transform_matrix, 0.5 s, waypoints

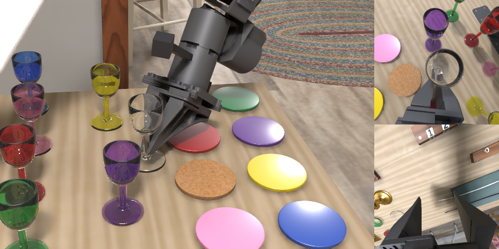R 398 -293 120, -4 5 -100, 7 100 5, 75. L 312 353 43, -33 -50 -80, -82 57 -1, 7. Camera 297 -206 422, 9 84 -53, 100 -8 5
right matrix: -0.996 0.073 -0.041 0.398 0.071 0.996 0.053 -0.293 0.044 0.050 -0.998 0.120; gripper: 0.075
left matrix: -0.461 -0.824 -0.331 0.312 -0.655 0.567 -0.499 0.353 0.599 -0.013 -0.801 0.043; gripper: 0.007

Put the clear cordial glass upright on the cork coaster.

left matrix: -0.240 -0.955 -0.177 0.359 -0.753 0.298 -0.586 0.344 0.612 -0.007 -0.791 0.045; gripper: 0.000
